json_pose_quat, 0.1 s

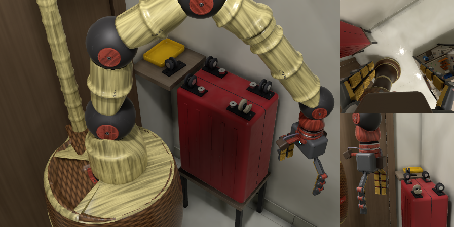R 490 -220 158, 0 0 -100, 0 -100 0, 132. Camera -135 -844 1206, 26 67 -69, 91 -41 -5
{"arm": {"position": [0.490, -0.220, 0.158], "rotation": [0.000, -1.000, 0.000, 0.001], "gripper": 0.132}}

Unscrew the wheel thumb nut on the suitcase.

{"arm": {"gripper": 0.092}}
